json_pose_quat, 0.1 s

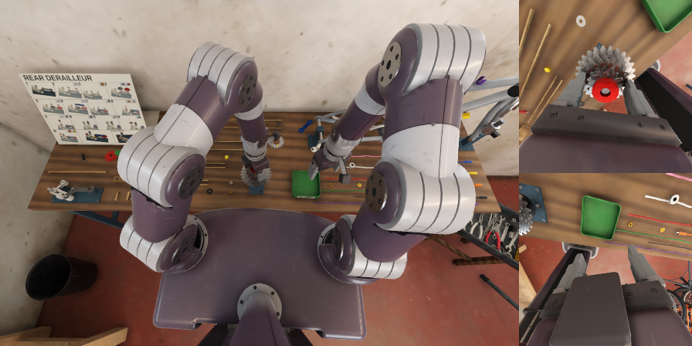R 333 -194 976, -1 1 -100, 39 -92 -1, 79. L 353 34 918, 0 0 -100, -84 -54 0, 70. Base. Camera 3 2 1667, 41 2 -91, 5 -100 0
{"right": {"position": [0.333, -0.194, 0.976], "rotation": [0.004, -0.980, -0.197, 0.003], "gripper": 0.079}, "left": {"position": [0.353, 0.034, 0.918], "rotation": [0.002, 0.878, -0.479, 0.001], "gripper": 0.070}, "base": [0.000, 0.000, 0.000]}

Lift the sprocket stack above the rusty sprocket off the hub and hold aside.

{"right": {"position": [0.332, -0.194, 0.976]}}
